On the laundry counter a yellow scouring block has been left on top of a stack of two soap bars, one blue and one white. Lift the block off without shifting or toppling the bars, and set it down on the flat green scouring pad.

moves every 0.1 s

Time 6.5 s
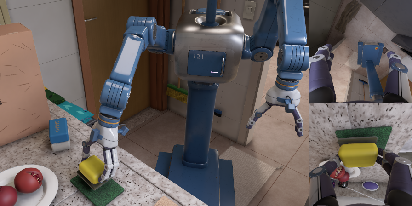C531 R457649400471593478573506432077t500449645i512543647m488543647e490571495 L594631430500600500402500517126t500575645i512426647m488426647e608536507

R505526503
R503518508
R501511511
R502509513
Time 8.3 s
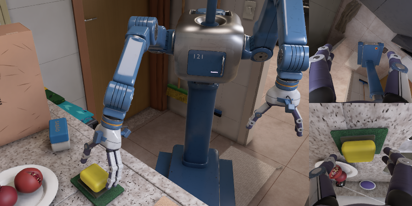C531 R459646400471592475574505433119t500430645i512566647m488566647e491568497 L594631430500600500402500517126t500575645i512426647m488426647e608536507

R518455528t500494500i500508499m500508499
R516461527i500504500m500504500
R509479519t500501501
R503492509t500501500m500501500
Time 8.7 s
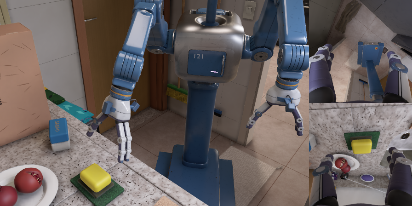C531 R465630408471592475574505433126t500424645i512574647m488574647e496555505 L595631430500600500402500517126t500575645i512426647m488426647e608536507

hold
hold
hold
hold
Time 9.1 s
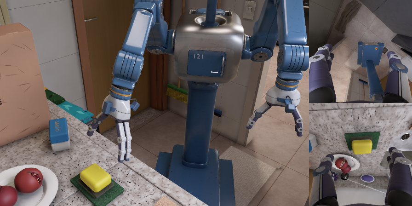C531 R465630408471593476574506433126t500425645i512574647m488574647e496555505 L594631430500600500402500517126t500575645i512426647m488426647e608536507

R501498503
R501499502
hold
hold
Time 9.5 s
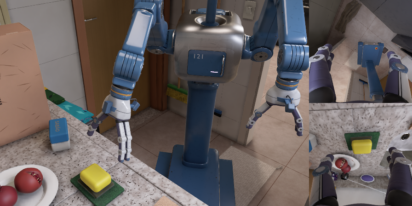C531 R465630408471593476574506433126t500425645i512574647m488574647e496555505 L594631430500600500402500517126t500575645i512426647m488426647e608536507

hold
hold
hold
hold
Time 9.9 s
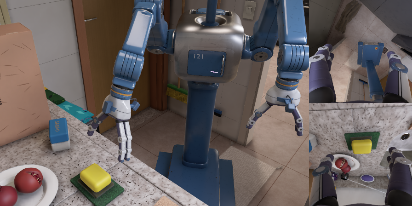C531 R465630408471593476574506433126t500425645i512574647m488574647e496555505 L594631430500600500402500517126t500575645i512426647m488426647e608536507

hold
hold
hold
hold
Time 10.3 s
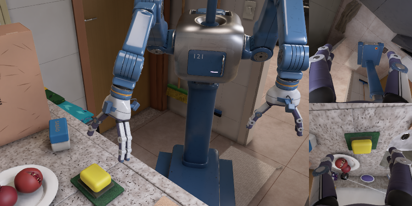C531 R465630408471593476574506433126t500425645i512574647m488574647e496555505 L594631430500600500402500517126t500575645i512426647m488426647e608536507

done
